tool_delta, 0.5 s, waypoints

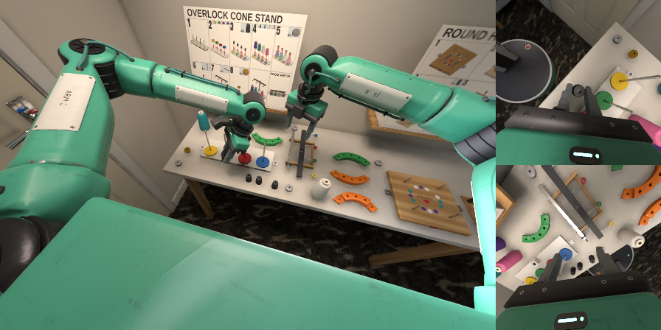R 172 394 433, -1 100 -1, 70 0 -71, 69. L -81 467 374, -45 88 -14, -29 0 96, 25. Base. Camera 585, 0 81 58, 100 0 0

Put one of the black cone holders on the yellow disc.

R500500500 L558606472549500408475 B500500500
